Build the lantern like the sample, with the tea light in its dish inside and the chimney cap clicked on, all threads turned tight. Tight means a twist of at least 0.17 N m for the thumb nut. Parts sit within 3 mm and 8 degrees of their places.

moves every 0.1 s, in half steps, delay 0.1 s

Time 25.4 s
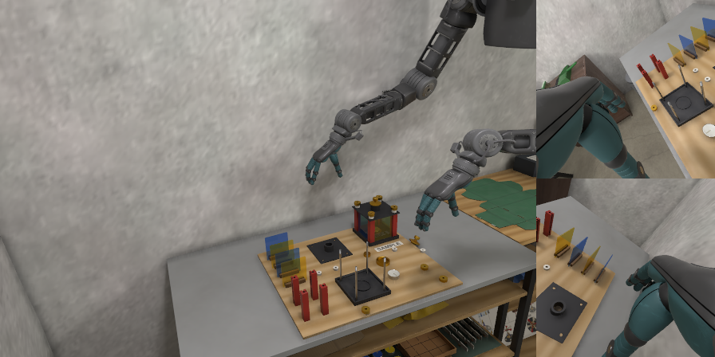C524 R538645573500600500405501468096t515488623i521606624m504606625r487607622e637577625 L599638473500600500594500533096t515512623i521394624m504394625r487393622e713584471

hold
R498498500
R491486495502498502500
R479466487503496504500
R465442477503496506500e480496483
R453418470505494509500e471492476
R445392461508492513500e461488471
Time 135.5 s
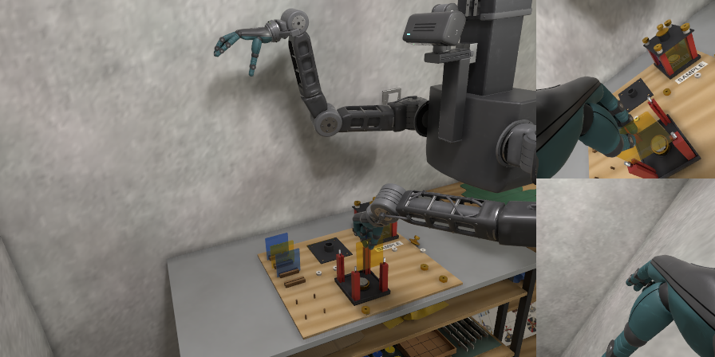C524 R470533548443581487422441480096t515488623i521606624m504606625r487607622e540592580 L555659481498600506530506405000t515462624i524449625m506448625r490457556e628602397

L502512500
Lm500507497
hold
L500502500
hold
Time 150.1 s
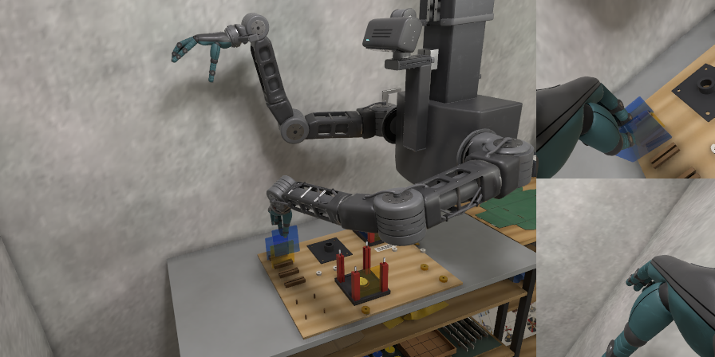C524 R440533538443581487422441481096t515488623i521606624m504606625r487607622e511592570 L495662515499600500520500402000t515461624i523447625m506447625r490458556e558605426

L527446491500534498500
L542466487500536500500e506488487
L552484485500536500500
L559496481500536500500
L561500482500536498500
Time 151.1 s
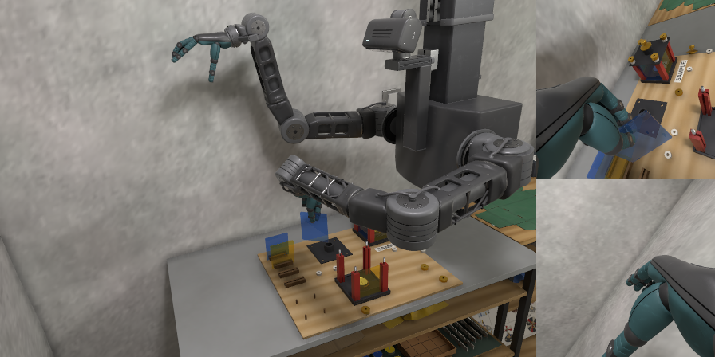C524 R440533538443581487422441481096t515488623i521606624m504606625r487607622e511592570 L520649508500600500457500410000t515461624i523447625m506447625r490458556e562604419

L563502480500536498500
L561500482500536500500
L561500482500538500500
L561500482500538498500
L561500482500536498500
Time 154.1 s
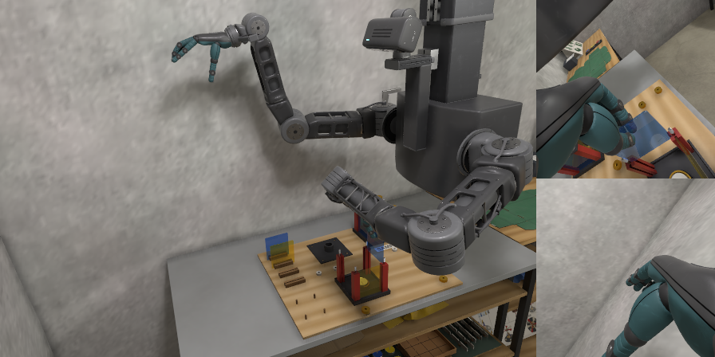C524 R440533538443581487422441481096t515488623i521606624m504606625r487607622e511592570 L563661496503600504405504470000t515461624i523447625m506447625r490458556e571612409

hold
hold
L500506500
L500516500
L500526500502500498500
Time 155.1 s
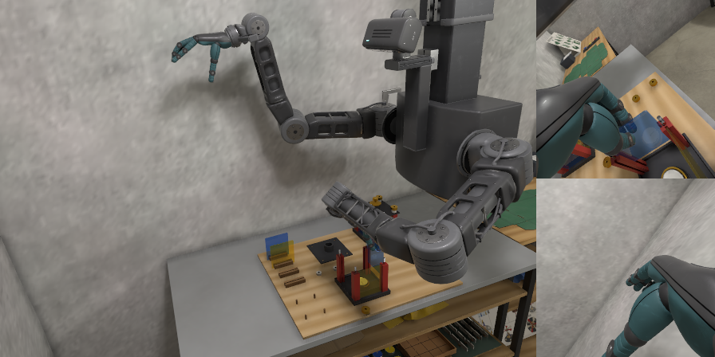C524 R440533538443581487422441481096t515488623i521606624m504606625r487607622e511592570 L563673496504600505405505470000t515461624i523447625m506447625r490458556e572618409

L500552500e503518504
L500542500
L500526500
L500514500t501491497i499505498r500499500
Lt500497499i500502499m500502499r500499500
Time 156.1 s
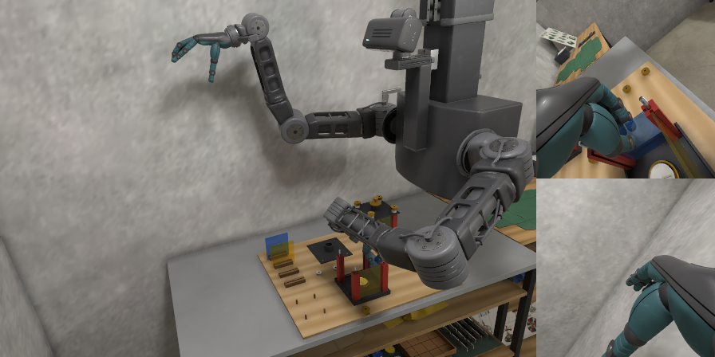C524 R440533538443581487422441481096t515488623i521606624m504606625r487607622e511592570 L563685496503600505405504470007t515465624i524443625m506443625r490458556e572622411

Li500494500m500494500r500501508
Lr500501506
hold
Lr500500502
hold
hold
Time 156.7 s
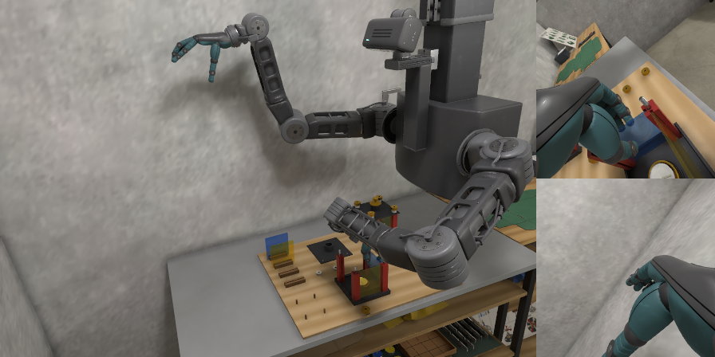C524 R440533538443581487422441481096t515488623i521606624m504606625r487607622e511592570 L563684496503600505405504470022t515472624i524435625m506435625r490460566e572622411

L500488500
L500472500
L496454501500498500500
L489442505500494500500
L477440509500488498500
L464448515498480498500m500499500e485474508
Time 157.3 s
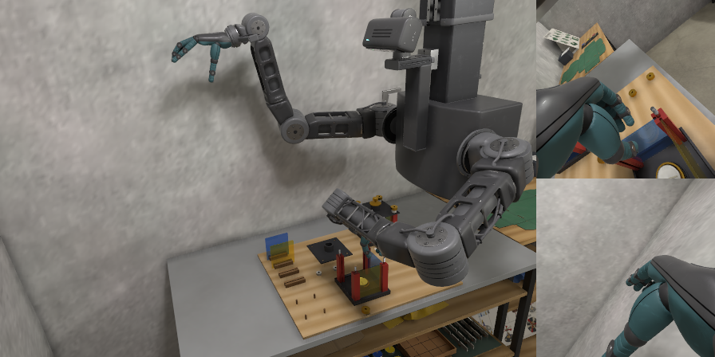C524 R440533538443581487422441481096t515488623i521606624m504606625r487607622e511592570 L563676496503600505405504468022t515472624i524435625m506435625r490460566e572619410

L448464526498472500500
L438480530498466500500
L431490533498464500500
L429494535498462500500t500501500i500499500
L429496535498460500500
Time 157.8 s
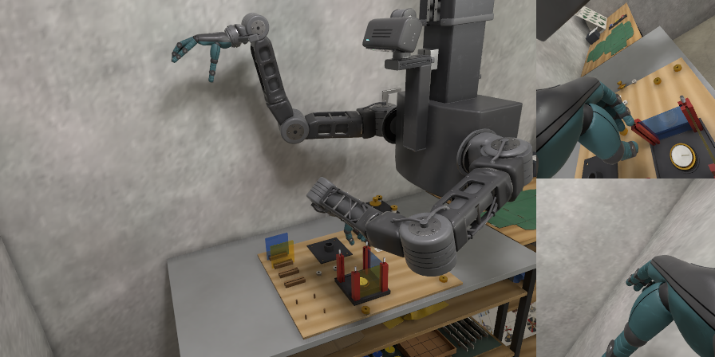C524 R440533538443581487422441481096t515488623i521606624m504606625r487607622e511592570 L549667502503600504416504445022t515472624i524435625m506434625r490460566e568616414

L429496533498460500500e481492526
L427494533498460500500e481488526
L427494535498462502500
L427494535500462502500
L429494533500460502500
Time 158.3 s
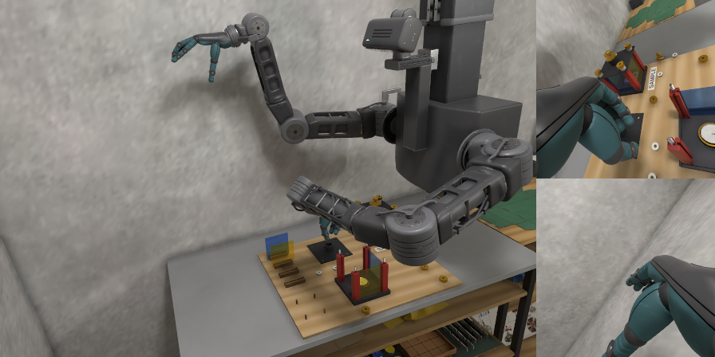C524 R440532538443581487422441481096t515488623i521606624m504606625r487607622e511592570 L530666511503600502441503419024t515473624i524434625m506434625r490460566e562614421

L429494533498460502500
L429494533498462502500i500499500m500499500
L429494535498462502500e481486536
L429494533500460502500e481480534
L429494533500460502500
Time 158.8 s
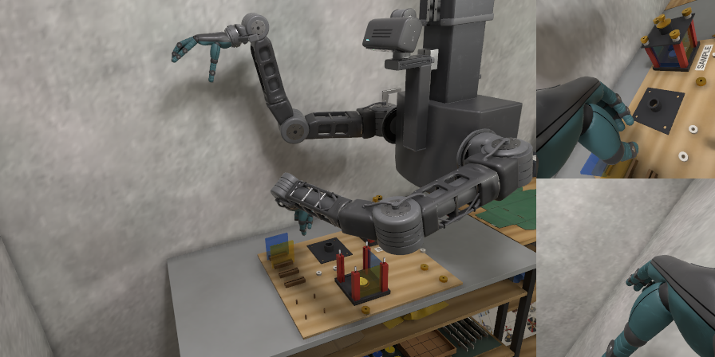C524 R440533538443581487422441481096t515488623i521606624m504606625r487607622e511592570 L511664520502600501473502404024t515473624i524433625m506433625r490460566e558612430

L431498531500462502500t500501500
L440510531498462502500
L448524526498462502500
L466538516500466502500
L479544509500470502500
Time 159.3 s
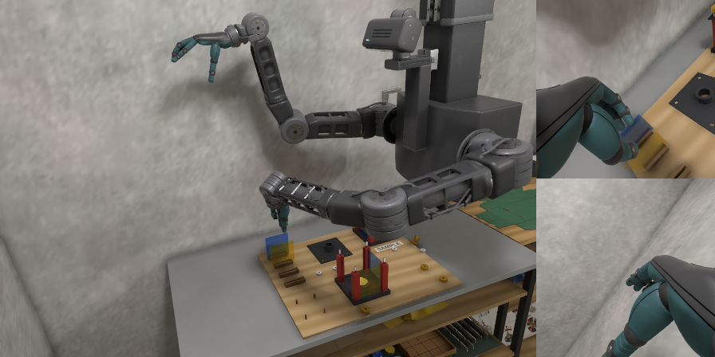C524 R440533538443581487422441481096t515488623i521606624m504606625r487607622e511592570 L494666528501600500508500400025t515473624i524433625m506433625r490460566e554610440

L491540505500478502500
L498532502500486502500
hold
L502506498500498500500
L500500500
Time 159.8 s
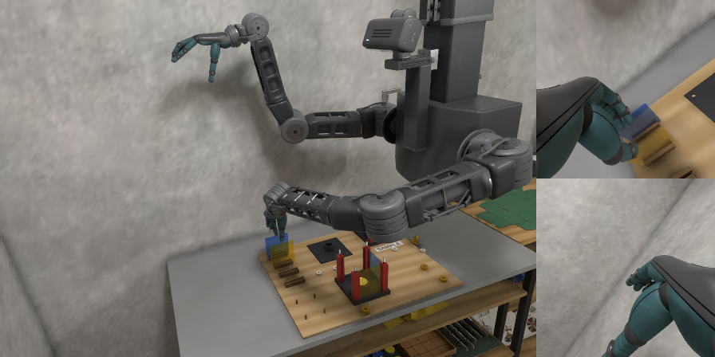C524 R440533538443581487422441481096t515488623i521606624m504606625r487607622e511592570 L491675529500600500525500403025t515473624i524433625m506433625r490460566e554613440

hold
hold
L500508500e498498504
L500518500
L500532500500502500500
L502542500
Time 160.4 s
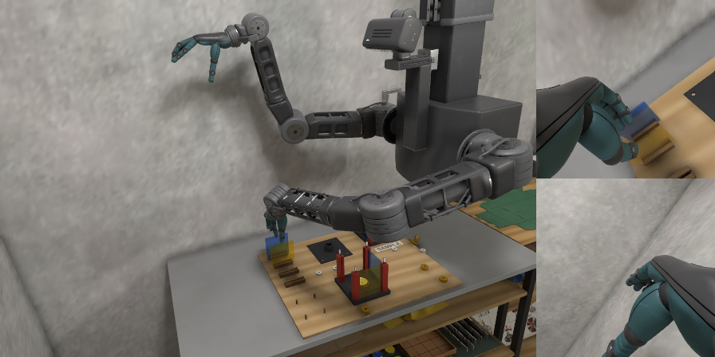C524 R440533538443581487422441481096t515488623i521606624m504606625r487607622e511592570 L491676529500600500526500403025t515473624i524433625m506433625r490460566e554613440

L500542500
L500534498
L500522498
L500512500
hold
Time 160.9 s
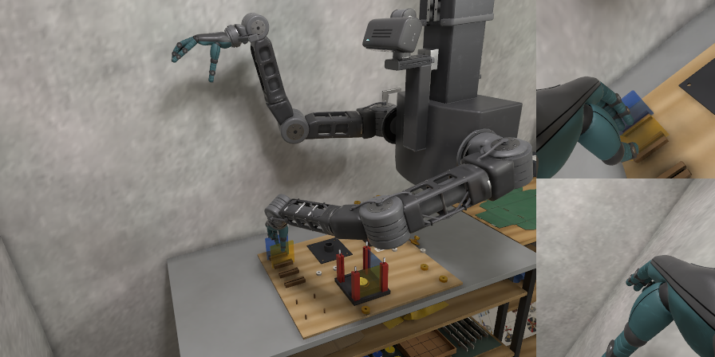C524 R440533538443581487422441481096t515488623i521606624m504606625r487607622e511592570 L491686529500600500525500403025t515473624i524433625m506433625r490460566e555618442

hold
L500500500t500496500i500505500m500505500
hold
Li500505500m500505500
Lt500497500i500505500m500505500
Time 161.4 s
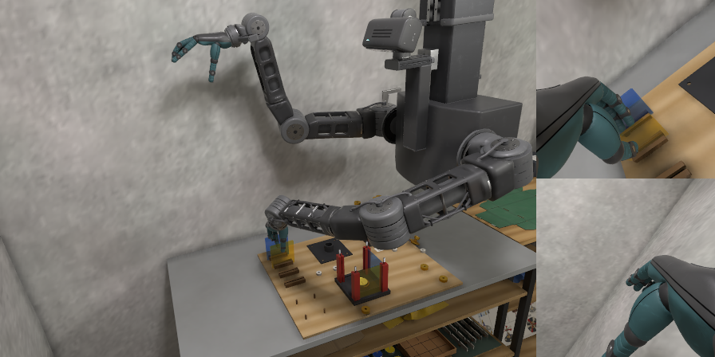C524 R440533538443581487422441481096t515488623i521606624m504606625r487607622e511592570 L491686529500600500525500403019t515471624i524437625m506437625r490460566e555619442

Li500505500m500505500
Lt500497501i500505500m500505500
Lt500497501i500505500m500505500
Lt500496500i500505500m500505500
Lt500494500i500505500m500505500
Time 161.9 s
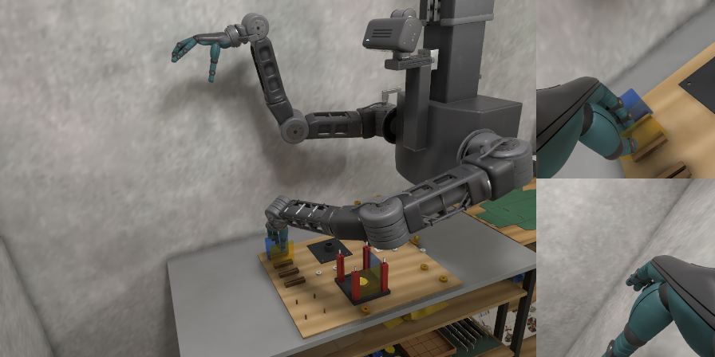C524 R440533538443581487422441481096t515488623i521606624m504606625r487607622e511592570 L491686529500600500525500403009t515467625i524443626m506444625r490460566e555619442

Lt500494500i500505500m500504500
Lt500495500
Lt500496499i499503499m500502499
Lt501491496i498505497m499504497r500500498
Lt501485494i498507496m499506496r500500497
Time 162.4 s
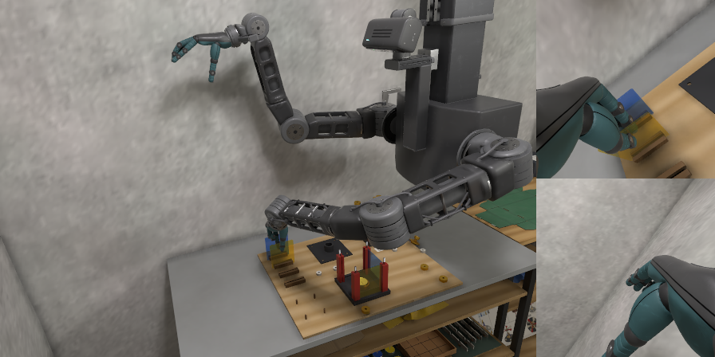C524 R440533538443581487422441481096t515488623i521606624m504606625r487607622e511592570 L491686529500600500525500403000t515463625i524448626m507448626r490460566e555619442

hold
L500498500i498508497m500506497r500500497
L500488500r500500497
L500474498
L504458497r500500497e496470485
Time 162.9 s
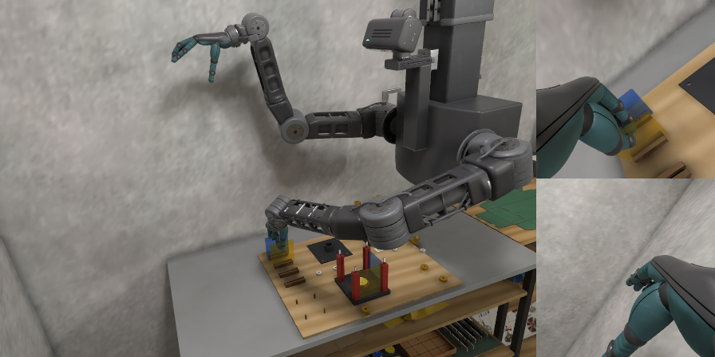C524 R440533538443581487422441481096t515488623i521606624m504606625r487607622e511592570 L491686529500600500525500403000t515462624i524448625m507449625r490460561e555618442

L513444492
L532436486
L549436478t502486495r500499498
L567444468
L580450462e526460427
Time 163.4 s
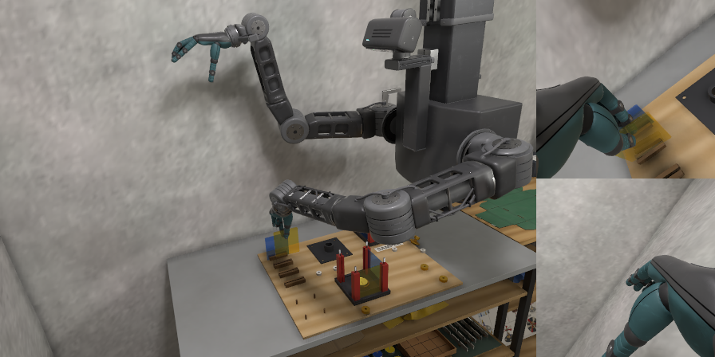C524 R440533538443581487422441481096t515488623i521606624m504606625r487607622e511592570 L497671526500600500525500403000t515462624i524448625m507449625r490459558e556609433

L586456459r500499499e532458425
L588458459e538458426
L588458459e541468433
L590458459498500498500r500499499e543468435
L588458459
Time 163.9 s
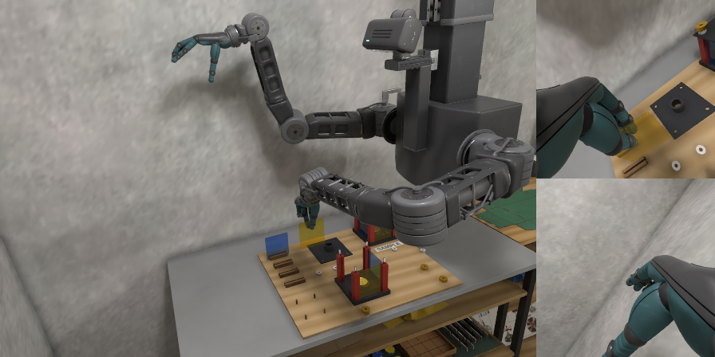C524 R440533538443581487422441481096t515488623i521606624m504606625r487607622e511592570 L519659516499600500525500403000t515462624i524448625m507449625r490458556e565599414

L588460459
L582466462
L575476465
L560490473
L543502479
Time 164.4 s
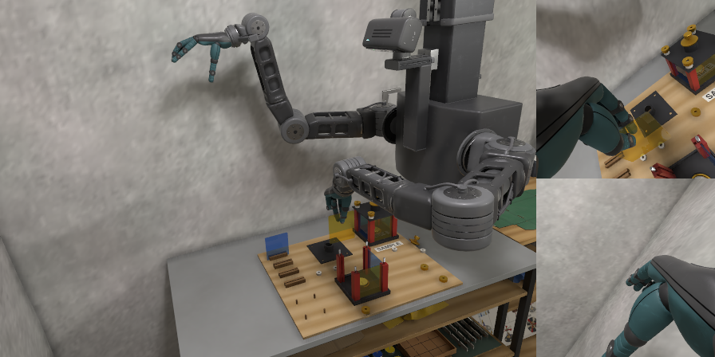C524 R440533538443581487422441481096t515488623i521606624m504606625r487607622e511592570 L541650506500600499525499403000t515462624i524448625m507449625r490457556e578593399

L524512489500498498500e516498488
L511516495
hold
hold
L498500500
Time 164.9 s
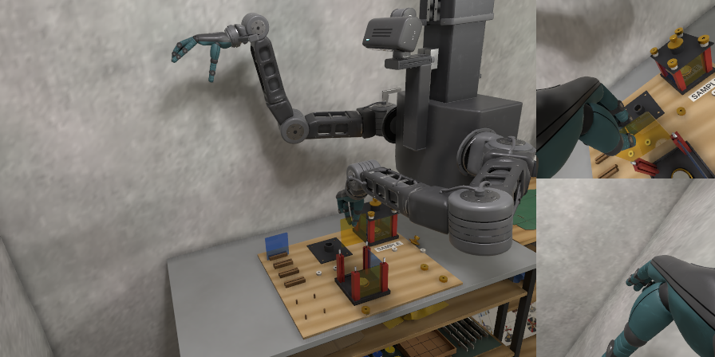C524 R440533538443581487422441481096t515488623i521606624m504606625r487607622e511592570 L548652503500600499526499403000t515462624i524448625m507449625r490457556e583594396

hold
hold
hold
L500502502500498502500
L502504502502496502500
L502508502502494502500
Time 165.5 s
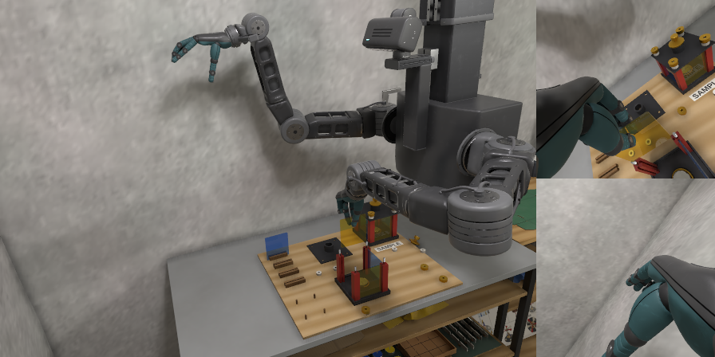C524 R440533538443581487422441481096t515488623i521606624m504606625r487607622e511592570 L548652503500600499527500404000t515462624i524448625m507449625r490457556e583594396

L502514502
L502520502502498502500
L502526500502498500500
L500528500
L498524500
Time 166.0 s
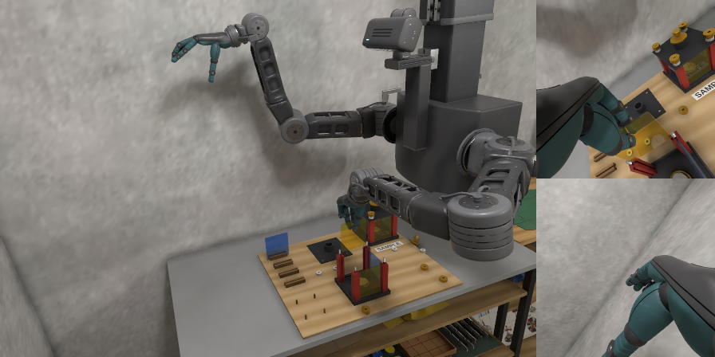C524 R440533538443581487422441481096t515488623i521606624m504606625r487607622e511592570 L548657504499600501530501405000t515462624i524448625m507449625r490457556e583596395

L500520500
L500514500
L500508500
hold
hold
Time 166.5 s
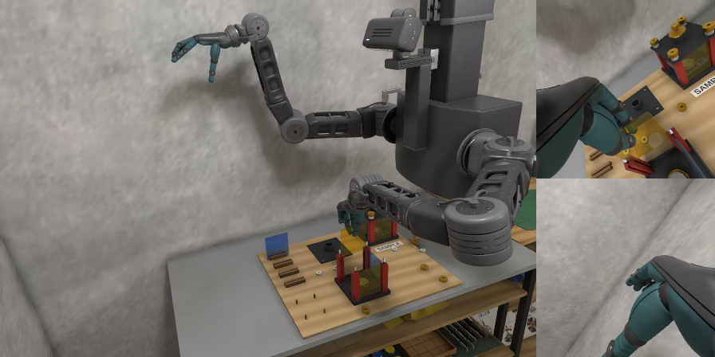C524 R440533538443581487422441481096t515488623i521606624m504606625r487607622e511592570 L548661504499600501530501405000t515462624i524448625m507449625r490457556e583599396

L500500500
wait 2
L500506500
L500514500
L500526500
L502536500
L502546500e496514503
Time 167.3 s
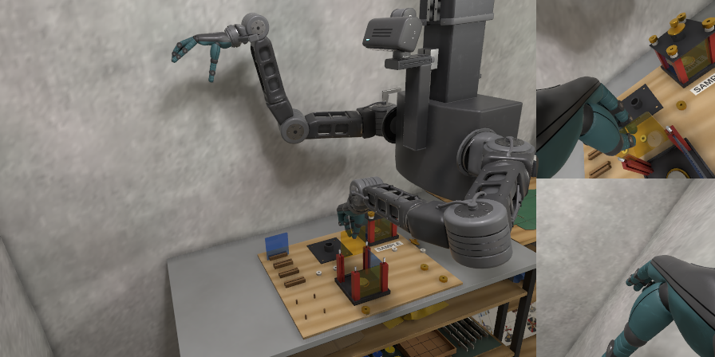C524 R440533538443581487422441481096t515488623i521606624m504606625r487607622e511592570 L548664504499600501530501405000t515462624i524448625m507449625r490457556e582600396

L500550500e495520505
L500556500e497530506
L500558500e497532508
L500554500
L500542500
